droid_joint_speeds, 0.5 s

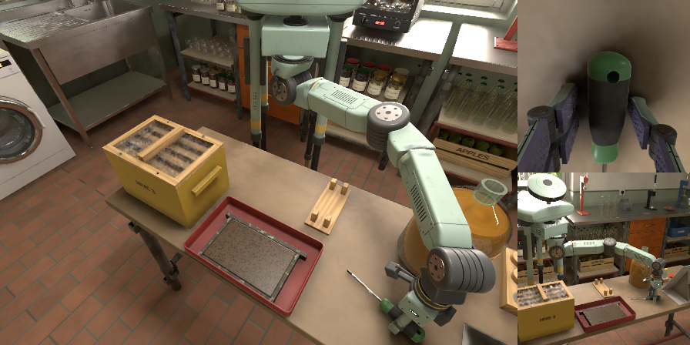R joints -49 97 104 48 76 84 136, 847 291 19, 0 0 -100, 72 -70 0, 47. Torso joints 600. Base. Camera 1078 -5 686, -70 -9 -71, -12 99 -1

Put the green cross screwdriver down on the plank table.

[0.00, 0.03, -0.02, -0.01, -0.01, 0.04, 0.00, 0.57, 0.000, 0.000, 0.000, 0.000]
